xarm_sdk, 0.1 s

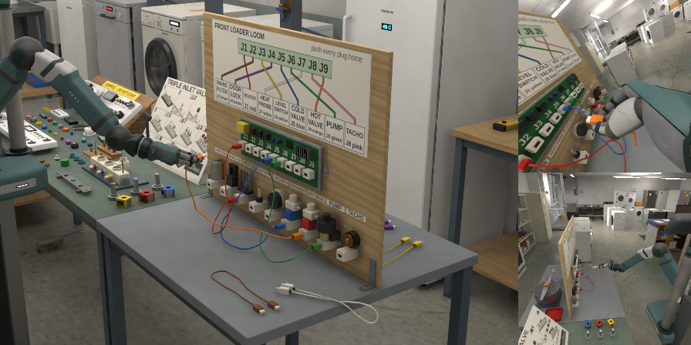R 541 506 269, 12 93 -34, 99 -15 -5, 6, tips 15 31 124, 16 58 126, 7 45 63. Base. Camera 2451 -597 995, -77 54 -33, 57 82 -1
arm.set_servo_cartesian([540.5, 505.6, 269.1, -171.9, -69.8, 73.8])
arm.set_gripper_position(49)
arm.move_thumb(15.3, 30.7, 124.1)
arm.move_index(15.7, 57.7, 126.0)
arm.move_middle(6.6, 44.8, 63.1)
base.move(0.0, 0.0, 0.0)

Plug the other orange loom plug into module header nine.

arm.set_servo_cartesian([541.7, 505.8, 268.3, -171.5, -69.7, 73.5])
arm.set_gripper_position(0)
arm.move_thumb(17.3, 49.9, 117.9)
arm.move_index(19.6, 38.8, 119.0)
arm.move_middle(6.6, 44.9, 63.1)
base.move(1.5, 0.0, 1.4)
